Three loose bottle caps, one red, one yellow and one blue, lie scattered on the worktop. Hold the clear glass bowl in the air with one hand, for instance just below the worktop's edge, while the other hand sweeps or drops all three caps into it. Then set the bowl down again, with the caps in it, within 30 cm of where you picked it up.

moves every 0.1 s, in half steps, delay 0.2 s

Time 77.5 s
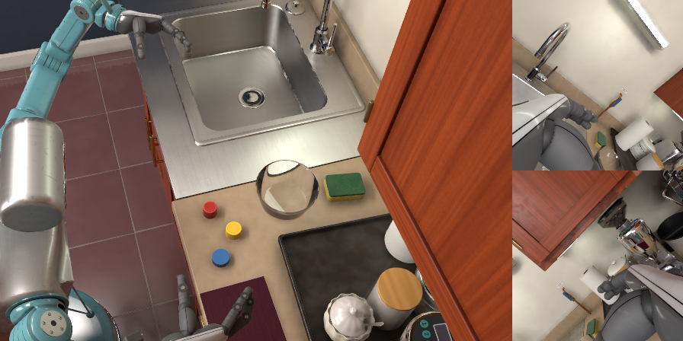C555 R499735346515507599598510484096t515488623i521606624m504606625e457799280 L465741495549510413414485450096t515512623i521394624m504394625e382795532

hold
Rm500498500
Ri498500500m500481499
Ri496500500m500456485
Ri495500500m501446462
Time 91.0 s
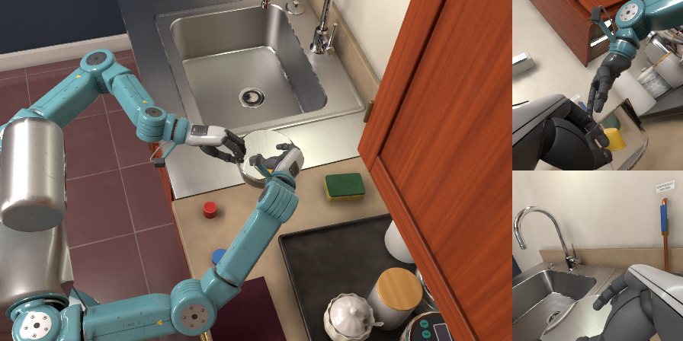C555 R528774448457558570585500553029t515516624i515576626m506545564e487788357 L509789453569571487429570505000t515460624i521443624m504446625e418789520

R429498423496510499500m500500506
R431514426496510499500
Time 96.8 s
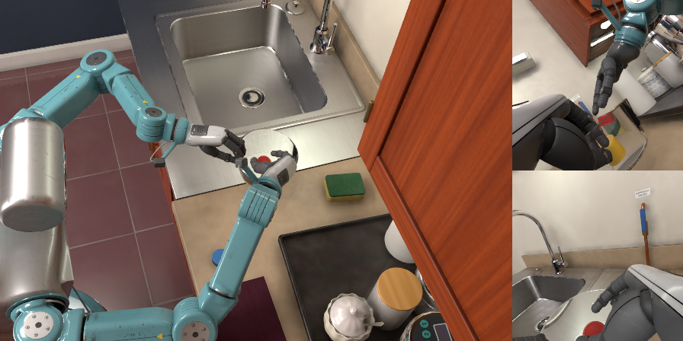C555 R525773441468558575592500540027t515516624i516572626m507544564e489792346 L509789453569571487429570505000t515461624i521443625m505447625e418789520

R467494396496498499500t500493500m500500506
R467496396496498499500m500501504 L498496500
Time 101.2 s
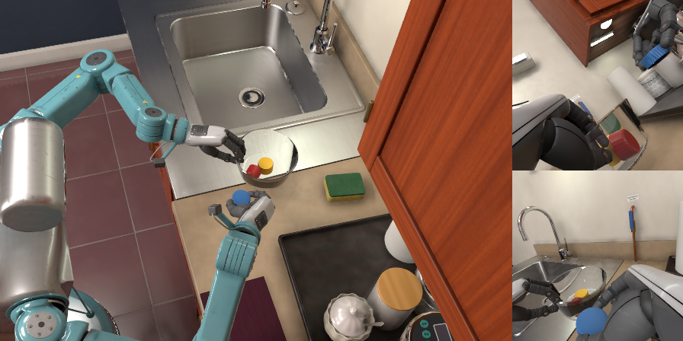C555 R513774418462561569588500548022t515520624i515571625m507544565e486798324 L509789453569571487429570505000t515461624i521443625m505447625e418789520

R557502584506500501500
R556508582504500501500
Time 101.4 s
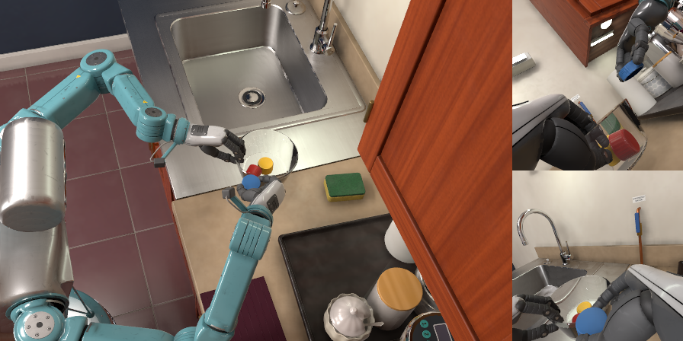C555 R519772426461560570587501549022t515520624i515571625m507544563e488795334 L509789453569571487429570505000t515461624i521443625m505447625e418789520

R549520572504500499500
R540534558504500499500
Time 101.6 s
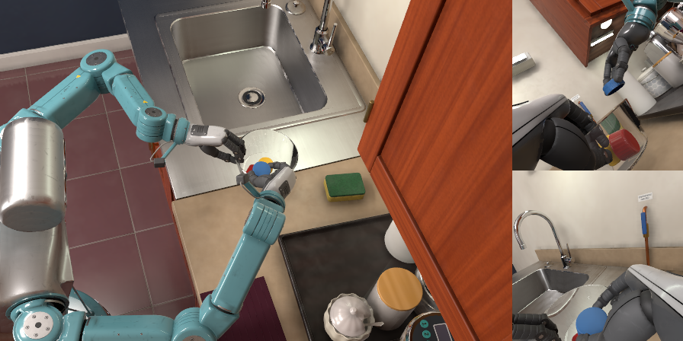C555 R525772436459558570587501550022t515520624i515571625m507545563e489792343 L509789453569571487429570505000t515461624i521443625m505447625e418789520

R525546537
R514546521
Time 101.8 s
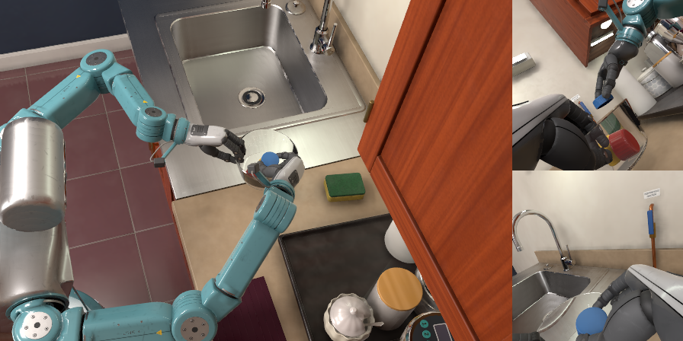C555 R530774443459558570586500551022t515520624i515571625m507545563e488789351 L509789453569571487429570505000t515461624i521443625m505447625e418789520

R506530509t500511498i502488497
Rt500507499i501492499
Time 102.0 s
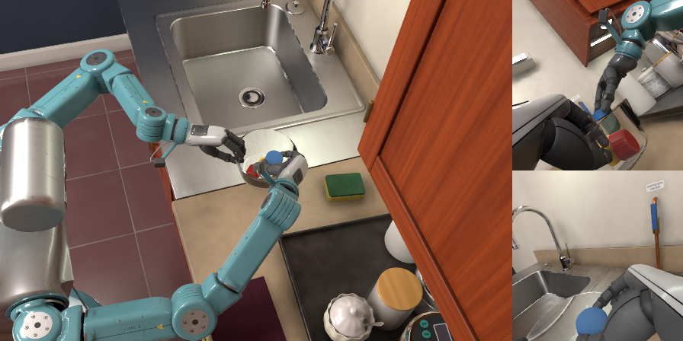C555 R532779447459557571586500551022t515520624i515571625m507545563e488790355 L509789453569571487429570505000t515461624i521443625m505447625e418789520

Rt500506499i501493499
Rm500500501
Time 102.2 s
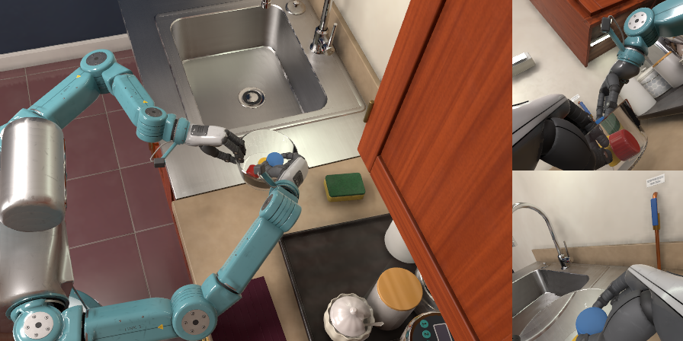C555 R533782448459557571586500550023t515520624i515571625m507545563e488793356 L509789453569571487429570505001t515461624i521443625m505447625e418789520

Rt500505499i501495499
Rt500502500i500498500
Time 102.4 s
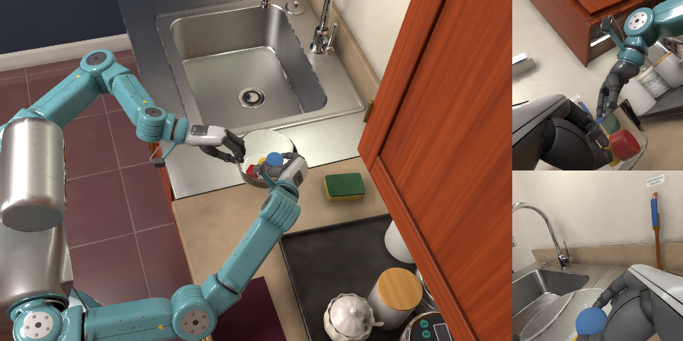C555 R533782447459557571587499550023t515520624i515571626m507545563e488793356 L509789453569571487429570505001t515461624i521443625m505447625e418789520

R500498500t500499500i500501500m500500499
R500496500t500499500i500501500m500500499
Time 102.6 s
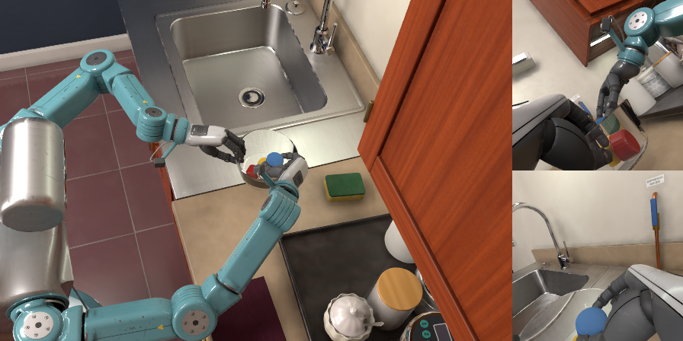C555 R533782447459557571587499550024t515519624i516571626m507545564e488793356 L509789453569571487429570505001t515461624i521443625m505447625e418789520

R498490500t500498500i500502500
R498466500t500498500i500502500
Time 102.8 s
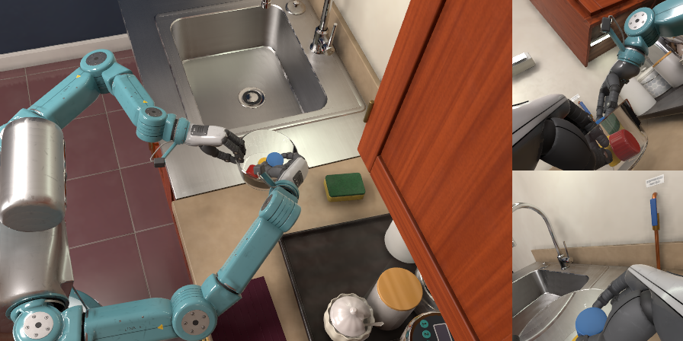C555 R533782447459557571587499550026t515518624i515573626m507545563e488792356 L509789453569571487429570505001t515461624i521443625m505447625e418789520

R499440496t500495500i500506500m500500502
R496426477t500490500i500511500m500499506
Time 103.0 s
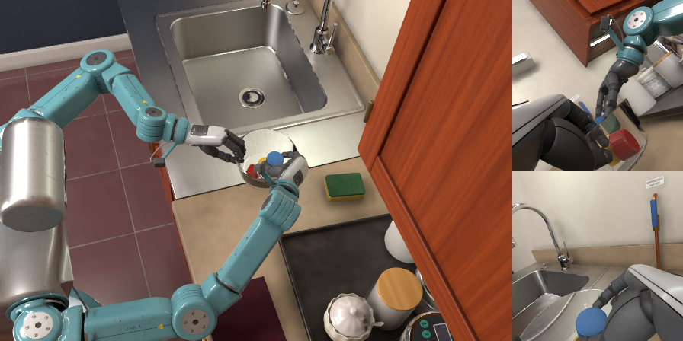C555 R533779447459557571587500550027t515517624i515574626m507545563e488790357 L509789453569571487429570505000t515461624i521443625m505447625e418789520

R493432452t500492500e504460470 L500498498
R488456424m500500506 L511500484500502498500
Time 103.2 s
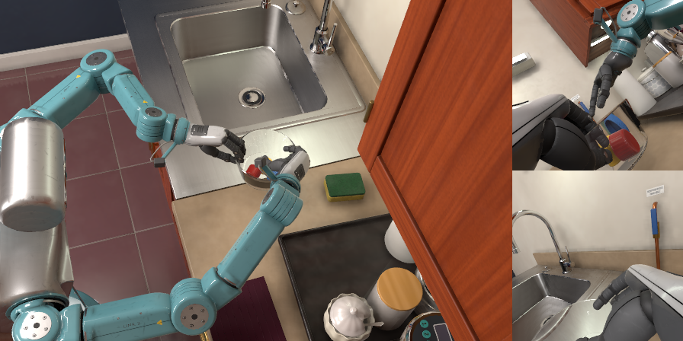C555 R532771446459557571587499550034t515513624i515579626m507544565e487785357 L509789453569571487429570505001t515461624i521443625m505447625e418789520

R485480406500500502500m500500506 L524502468
R484494399 L537504454503504496500e546498464
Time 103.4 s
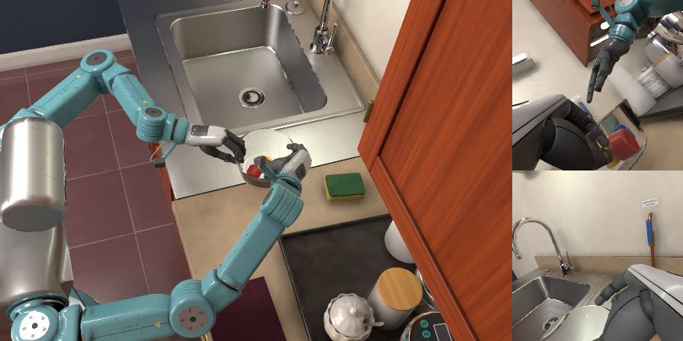C555 R531765438460557571587499550040t515509624i515584626m507544569e488783351 L510789451569571486429570505000t515461624i521443625m505447625e420789519

R484494399 L544508449503504496500e548498460
R483496407 L539516454503504496500
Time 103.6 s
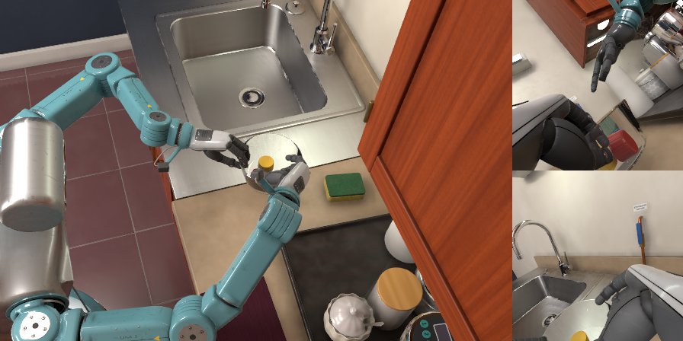C555 R530765427459557571587500549041t515508624i515585626m507544573e489786342 L514790447569571486429570507000t515461624i521443625m505447625e424789515

R485498418 L529528463
R488498433 L516538479501502496500
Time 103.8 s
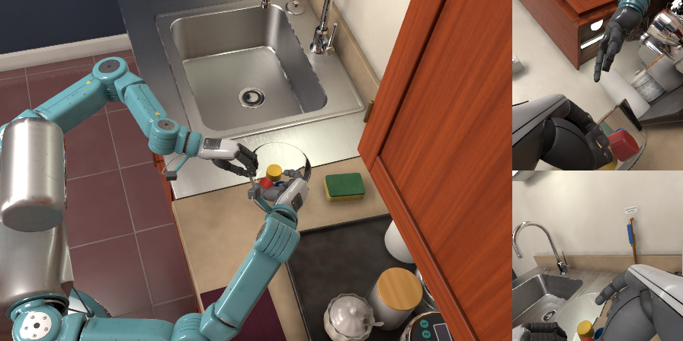C555 R528764417460557572587500549041t515508624i515585626m507544574e489789334 L519791442569571486429570508000t515461624i521443625m505447625e429789511

R491498449 L505538493
R493498472 L500532500
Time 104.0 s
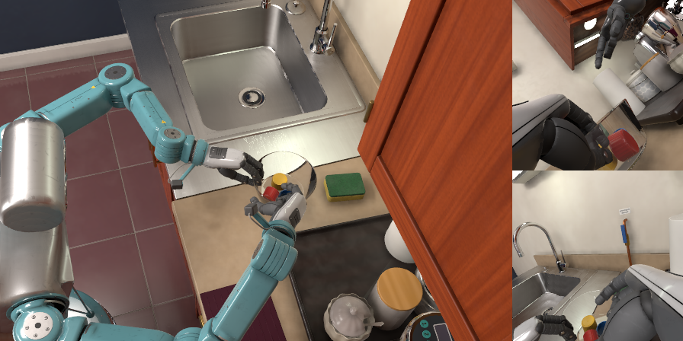C555 R527764411460557572587500549041t515508624i515585626m507544574e488790331 L521795439569571486429570509000t515461624i521443625m505447625e431790510

L498524502
L498512500
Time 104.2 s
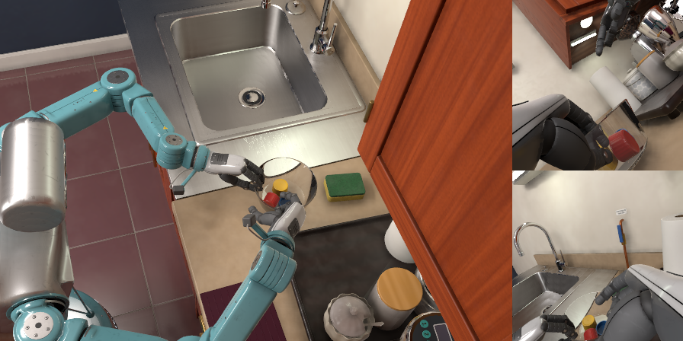C555 R526764406459557571587500550041t515508624i515585626m507544574e488791327 L522799439569571486430571509000t515461624i521443625m505447625e431794509

R500498500
hold
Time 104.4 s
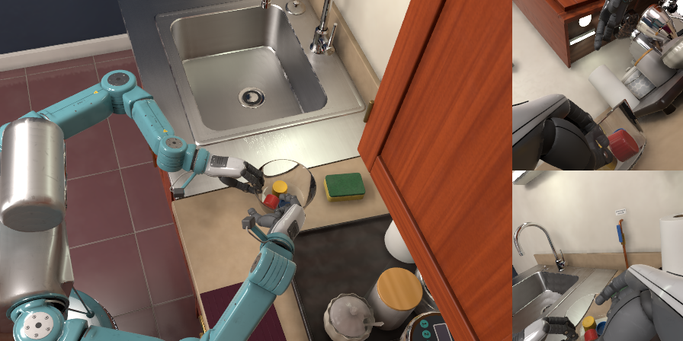C555 R526764406459557571587500550041t515508624i515585626m507544574e488791326 L521801439569571486430571509000t515461624i521443625m505447625e431796509

R500500500
L500500500500500500500t500488496i500505498m500506497
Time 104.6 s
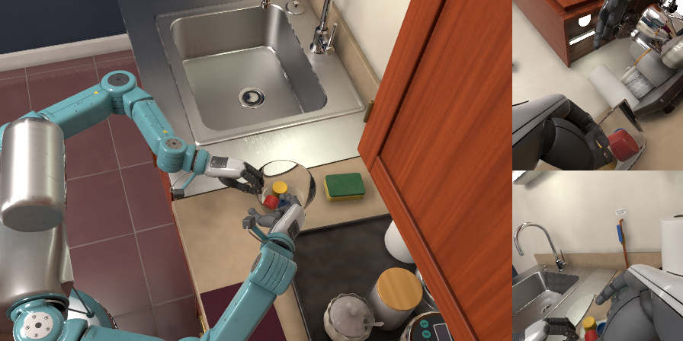C555 R526764405459557571587500550041t515508624i515585626m507544574e488791327 L521802439569571486430571509000t515461624i521443625m505447625e431797509

L500498500t500496499i500502500m500502499
Lt500501500i500499500m500499500
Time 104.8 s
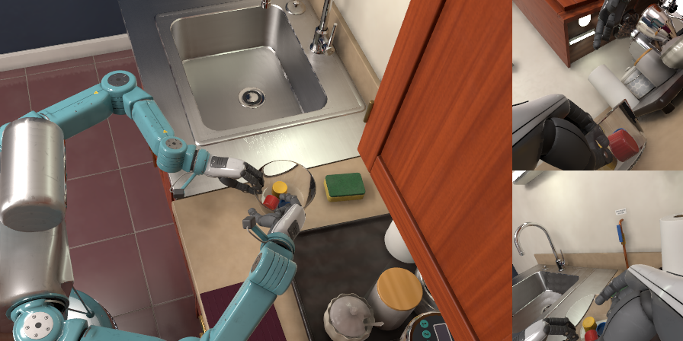C555 R526764406459557571587500550041t515508624i515585626m507544574e488791327 L521802439569571485430571509000t515461624i521443625m505447625e431797509

Lt500501500i500499500m500499500
Lt500501500i500499500m500498500
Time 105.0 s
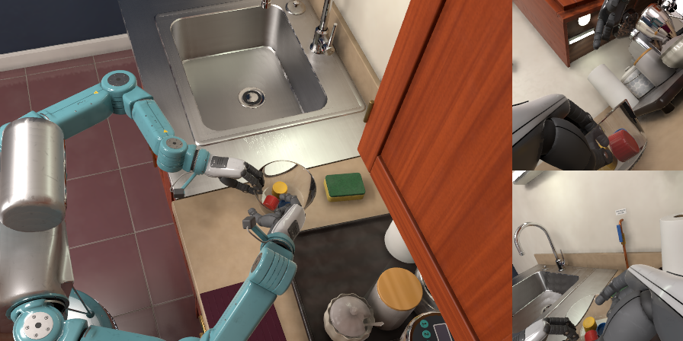C555 R526764406459557571587500550041t515508624i515585626m507544574e488791327 L521801439569571486430570509002t515462624i521442625m505446625e431796509

Lt500502500i500498500m500498500
Lt500506500i500494500m500493500
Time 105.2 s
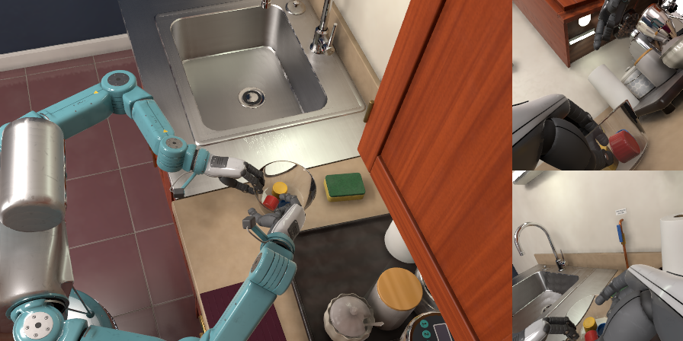C555 R526764406459557571587500550041t515508624i515585626m507544574e488791327 L521801439569571486430571509005t515463624i521441625m505445625e431796509

Lt500513500i500487500m500487500
Lt500516500i500484500m500484500
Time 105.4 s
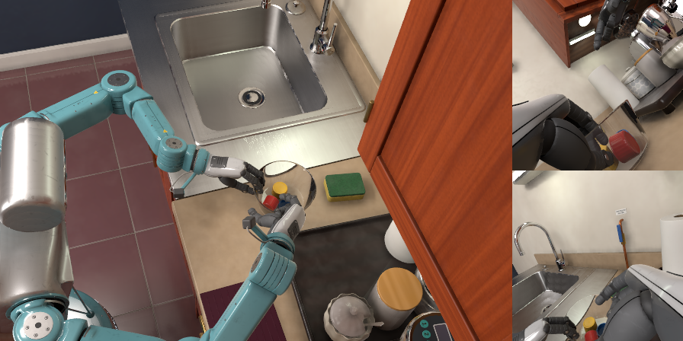C555 R526764406459557571587500550041t515508624i515585626m507544574e488791327 L521801439569571486430571509007t515464624i521440625m505444625e431796509

Lt500517500i500483500m500482500
Lt500517500i500484500m500483500
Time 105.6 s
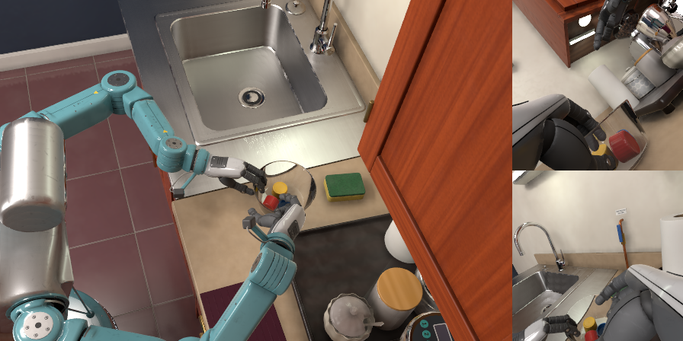C555 R526764406459557571587500550041t515508624i515585626m507544574e488791327 L521801439569571485430571509029t515475624i521429625m505432625e431797509

Li500491500m499488500
hold
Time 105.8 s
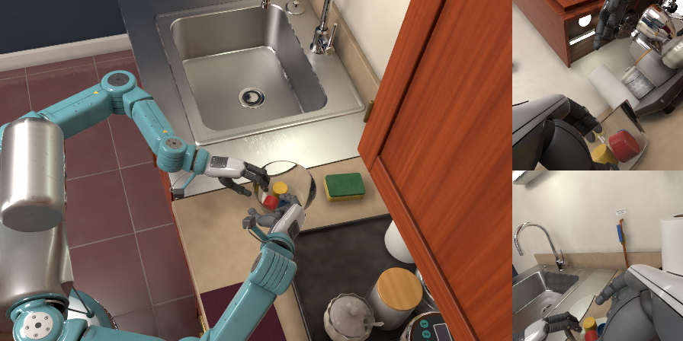C555 R526764406459557571587500550041t515508624i515585626m507544574e488791327 L521801439569571485430571509050t515485624i521418625m505421625e431797509

hold
Lm500499500
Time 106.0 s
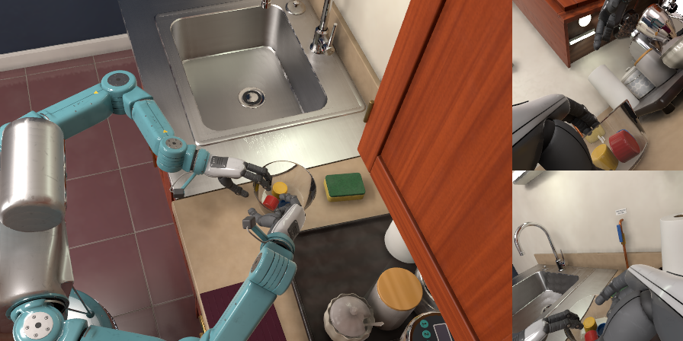C555 R526764406459557571587500550041t515508624i515585626m507544574e488791327 L521801439569571485430571509061t515491624i521414625m504416625e431797509

hold
hold
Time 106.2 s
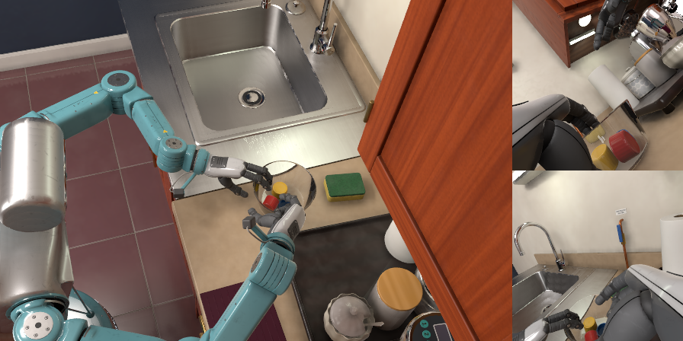C555 R526764406459557571587500550041t515508624i515585626m507544574e488791327 L521801439569571486430571509062t515491624i521414625m504415625e431797509

L500498500
hold
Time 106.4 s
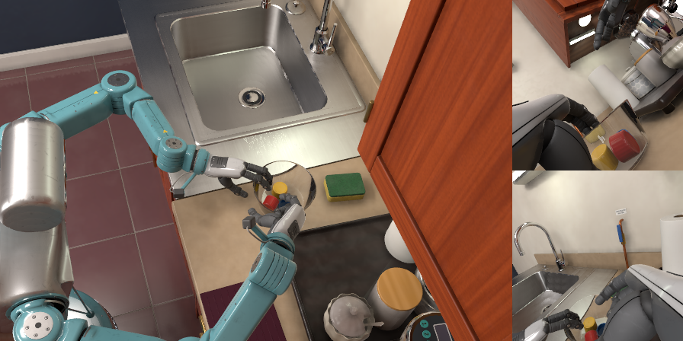C555 R526764406459557571587500550041t515508624i515585626m507544574e488791327 L521801439569571486430571509062t515492624i521414625m504415625e431797509

L500496500
L498492500
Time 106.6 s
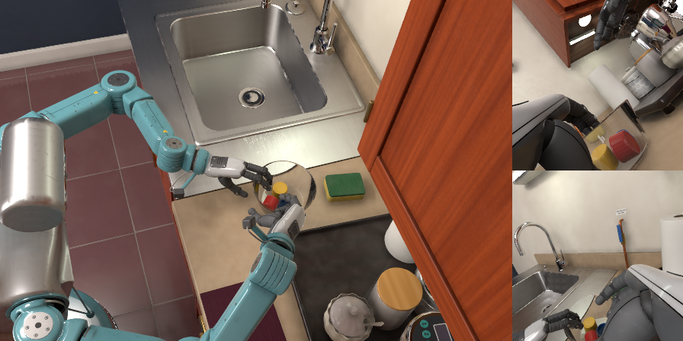C555 R526764406459557571587500550041t515508624i515585626m507544574e488791327 L521801439569571486430571509062t515492624i521414625m504415625e431796509

L491472502e497476506
L483448505e492460511
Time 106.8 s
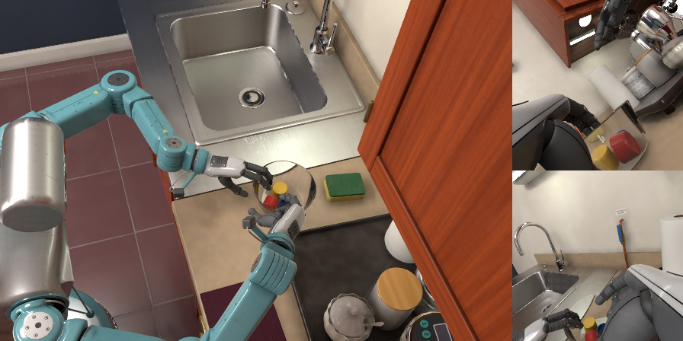C555 R526764406459557571587500550041t515508624i515585626m507544574e488791327 L521801439569571486430571509062t515492624i521414625m504415625e431796509

L473424505e490450510
L464412507e486444512
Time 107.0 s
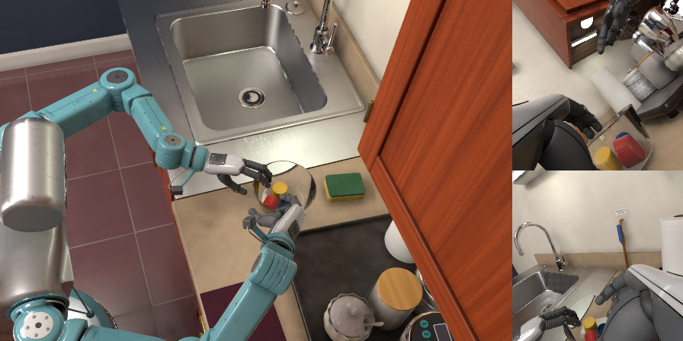C555 R526764406459557571587500550041t515508624i515585626m507544574e488791327 L520797439569570485430571509062t515492624i521414625m504415625e431794509

L445418512e474446521
L430430515
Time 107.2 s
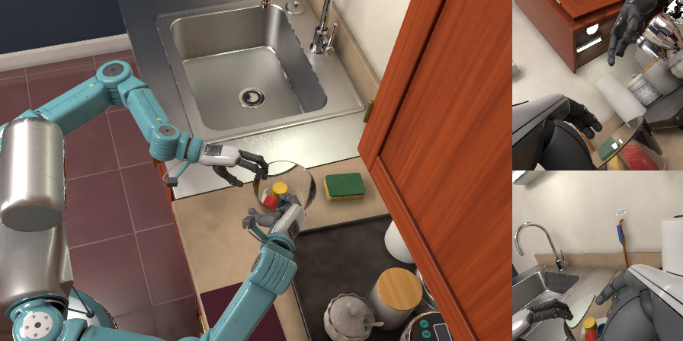C555 R526764406459557571587500550041t515508624i515585626m507544574e487790327 L516786440569570485430571509062t515492624i521414625m504415625e429786511

L421446518
L424458516
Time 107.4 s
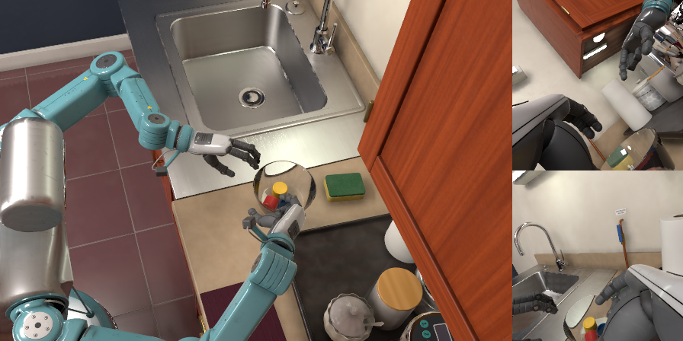C555 R526764406459557571587500550041t515508624i515585626m507544574e488791327 L508778442570570485430571509062t515492624i521414625m504415625e425781514

L436470514
L451480511
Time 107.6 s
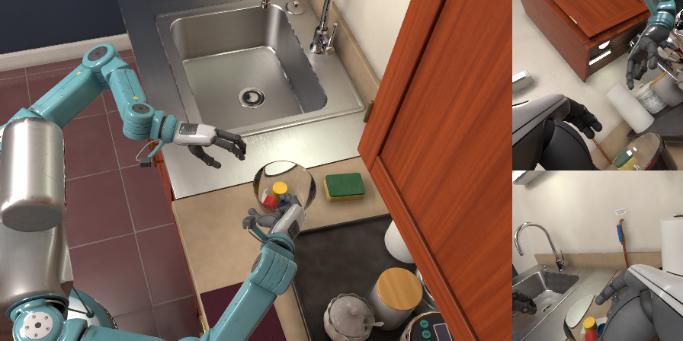C555 R526764406459557571587500550041t515508624i515585626m507544574e488791327 L500773443570570485430571509062t515492624i521414625m504415625e420778517

L473488505
hold
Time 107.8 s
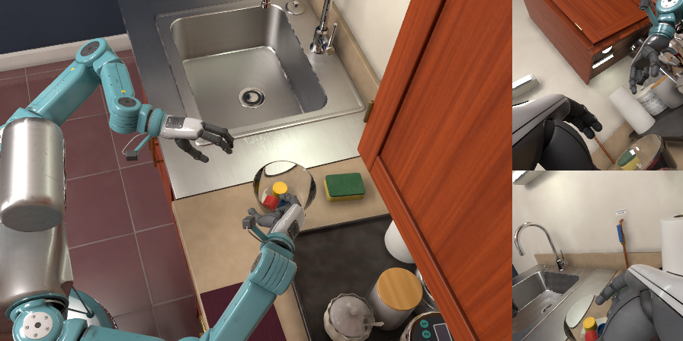C555 R526764406459557571587500550041t515508624i515585626m507544574e488791327 L494771445570570486430571509062t515492624i521414625m504415625e417777519

hold
hold
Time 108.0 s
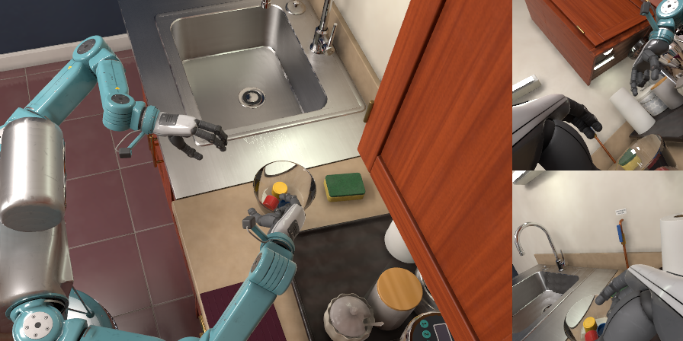C555 R526764406459557571587500550041t515508624i515585626m507544574e488791327 L493770445570570485430571509062t515492624i521414625m504415625e417777519

hold
hold
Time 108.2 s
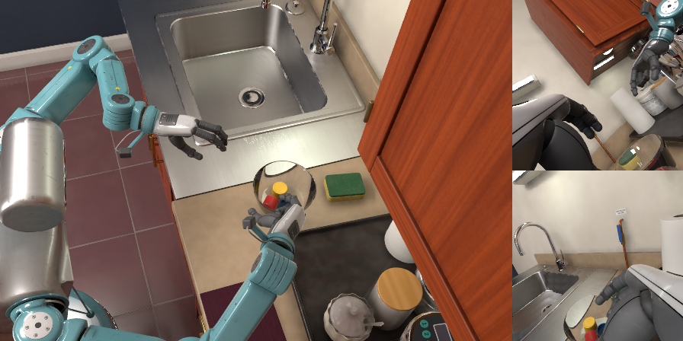C555 R526764406459557571587500550041t515508624i515585626m507544574e488791327 L493770445569571485430571509062t515492624i521414625m504415625e417776519

hold
hold
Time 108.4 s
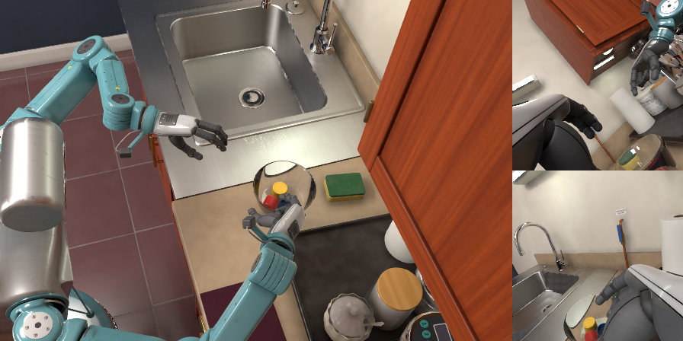C555 R526764406459557571587500550041t515508624i515585626m507544574e488790327 L493770445569571485430571509062t515492624i521414625m504415625e417776519

hold
hold
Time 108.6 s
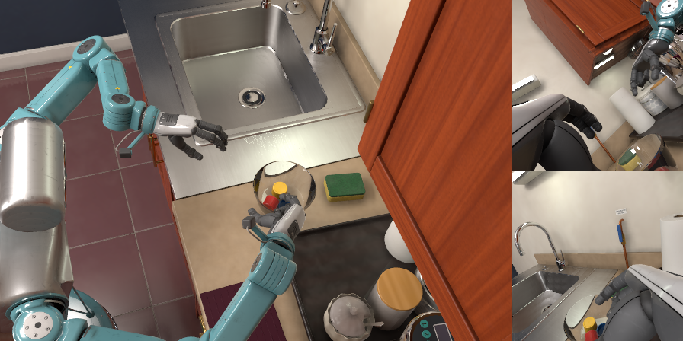C555 R526764406459557571587500550041t515508624i515585626m507544574e488790327 L493770445569571486430571509062t515492624i521414625m504415625e417776519

hold
hold
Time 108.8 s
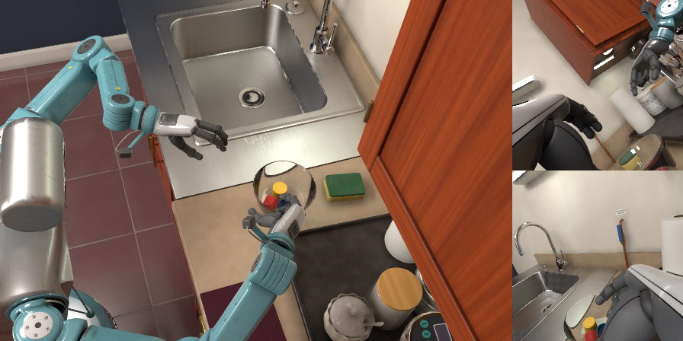C555 R526764406459557571587500550041t515508624i515585626m507544574e488790327 L493770445569571486430571509062t515492624i521414625m504415625e417776519

hold
hold
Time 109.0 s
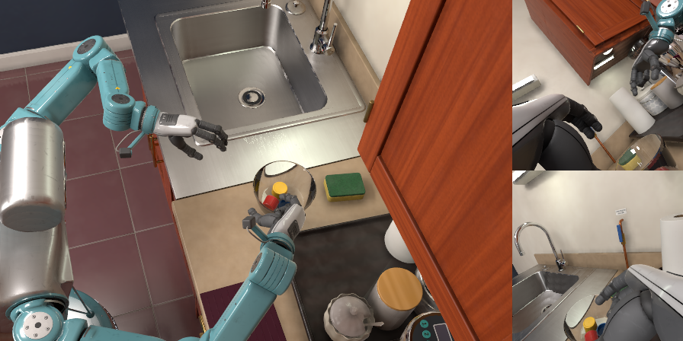C555 R526764406459557571587500550041t515508624i515585626m507544574e488790327 L493770445569571486430571509062t515492624i521414625m504415625e417776519

hold
hold
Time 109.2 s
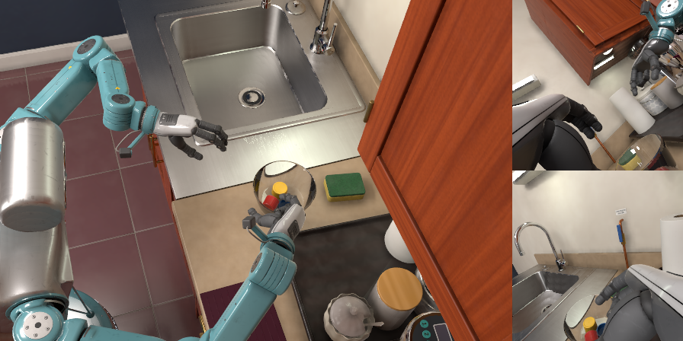C555 R526764406459557571587500550041t515508624i515585626m507544574e488790327 L493770445569571485430571509062t515492624i521414625m504415625e417776519

hold
hold
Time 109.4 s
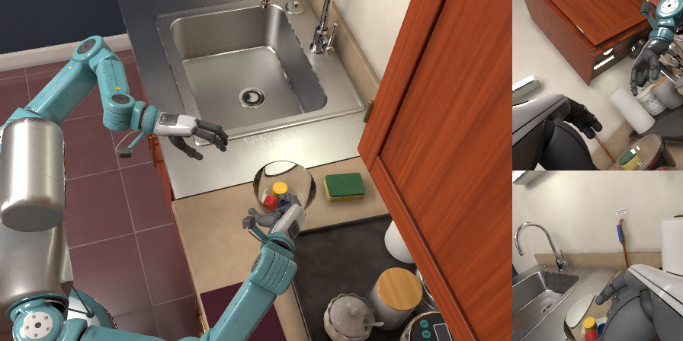C555 R526764406459557571587500550041t515508624i515585626m507544574e488790327 L493770445569571485430571509062t515492624i521414625m504415625e417776519

done
